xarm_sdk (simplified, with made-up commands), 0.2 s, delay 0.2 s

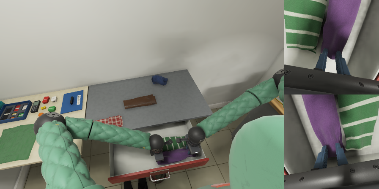R 406 -167 681, -3 6 -100, 99 -12 -3, 22. L 430 27 681, -4 -9 -100, -99 12 3, 22. Base. Camera 145 148 1645, 64 -13 -75, -28 -96 -7
right.set_servo_cartesian([406.1, -167.2, 680.7, -178.2, -3.0, 83.3])
right.set_gripper_position(167)
left.set_servo_cartesian([429.8, 27.3, 680.6, 178.1, -5.2, -96.8])
left.set_gripper_position(170)
base.move(0.0, 0.0, 0.0)

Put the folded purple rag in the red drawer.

right.set_servo_cartesian([406.5, -166.9, 674.5, -178.1, -2.9, 83.2])
left.set_servo_cartesian([430.4, 27.5, 674.8, 178.1, -5.2, -96.8])
